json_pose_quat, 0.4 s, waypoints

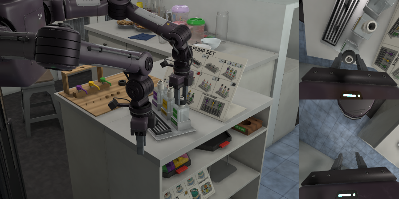R 490 -156 159, 0 0 -100, 4 100 0, 40. L 618 247 137, 0 0 -100, 59 81 0, 42. Base. Camera 600 -1108 783, -8 90 -43, 100 8 -1
{"right": {"position": [0.490, -0.156, 0.159], "rotation": [0.001, 0.020, 1.000, -0.001], "gripper": 0.040}, "left": {"position": [0.618, 0.247, 0.137], "rotation": [0.001, 0.310, 0.951, 0.002], "gripper": 0.042}, "base": [0.000, 0.000, 0.000]}

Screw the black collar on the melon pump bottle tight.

{"left": {"position": [0.617, 0.246, 0.136], "rotation": [-0.002, 0.697, 0.717, 0.000], "gripper": 0.032}, "base": [0.000, 0.000, -0.001]}
